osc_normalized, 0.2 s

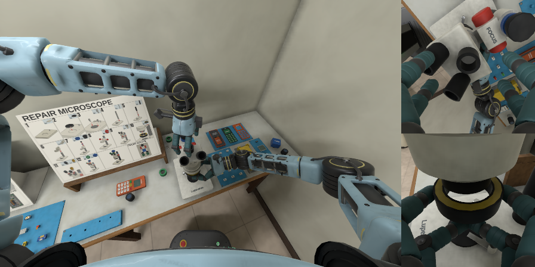R 395 25 880, -11 96 -26, 99 12 2, 63, tips 19 -39 130, 19 40 131, -19 6 124, -19 -5 123. L 405 44 1087, 2 0 -100, 97 -24 1, 73, tips 19 45 131, 19 -44 131, -19 -45 131, -19 45 131. Base. Head 0 50. Camera 131 -1 1460, 64 0 -77, 0 -100 0

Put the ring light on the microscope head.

[0.000, 0.000, 0.000, 0.000, 0.000, 0.000, 0.15, 0.000, 0.000, 0.000, 0.000, 0.000, 0.000, 0.000, 0.000, 0.000, 0.000, 0.000, 0.000, 0.001, -0.002, -0.028, 0.000, 0.000, 0.000, 0.08, 0.000, -0.078, 0.000, 0.000, 0.077, 0.000, 0.000, 0.080, 0.000, 0.000, -0.075, 0.000, 0.000, 0.000, 0.000, 0.000, 0.000]
